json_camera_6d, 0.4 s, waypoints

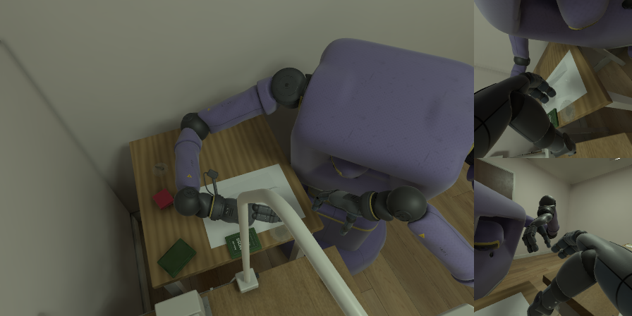R 74 133 794, 73 13 67, 65 19 -74, 83, tips 17 -11 104, 26 92 107, 7 92 107. L 238 152 771, -31 73 61, 62 64 -45, 73, tips 17 4 105, 26 -84 106, 7 -84 106. Camera 849, -4 -59 -81
{"right": {"position": [0.074, 0.133, 0.794], "rotation": [0.221, -0.974, -0.053, 0.648, 0.187, -0.738], "gripper": 0.083, "thumb": [0.017, -0.011, 0.104], "index": [0.026, 0.092, 0.107], "middle": [0.007, 0.092, 0.107]}, "left": {"position": [0.238, 0.152, 0.771], "rotation": [0.723, -0.240, 0.648, 0.618, 0.644, -0.452], "gripper": 0.073, "thumb": [0.017, 0.004, 0.105], "index": [0.026, -0.084, 0.106], "middle": [0.007, -0.084, 0.106]}}

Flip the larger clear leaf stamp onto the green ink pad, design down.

{"right": {"position": [0.107, 0.177, 0.821], "rotation": [0.381, -0.924, 0.024, 0.811, 0.321, -0.489], "gripper": 0.083, "thumb": [0.017, -0.012, 0.105], "index": [0.026, 0.092, 0.107], "middle": [0.007, 0.092, 0.107]}, "left": {"position": [0.246, 0.150, 0.765], "rotation": [0.724, -0.241, 0.647, 0.618, 0.644, -0.452], "gripper": 0.073, "thumb": [0.017, 0.004, 0.105], "index": [0.026, -0.086, 0.106], "middle": [0.007, -0.084, 0.106]}}
